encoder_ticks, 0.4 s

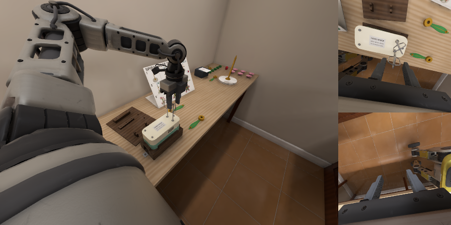R joints 103 56 -76 125 -70 106 -17, 328 -201 345, 0 0 -100, -100 0 0, 60. L joints -44 116 40 112 -76 76 -50, 393 325 246, 0 0 -100, 100 2 0, 43. Torso joints 472. Base. Head 45 42. Camera 99 59 552, 52 53 -67, 71 -71 0
3216,2684,1183,3467,1255,3249,1850,60,1546,3368,2501,3327,1187,2918,1474,43,472,0,0,2048,2561,2527

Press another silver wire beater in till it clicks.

3215,2684,1182,3467,1254,3248,1849,60,1639,3400,2551,3354,1280,3007,1517,60,472,0,0,2048,2559,2527
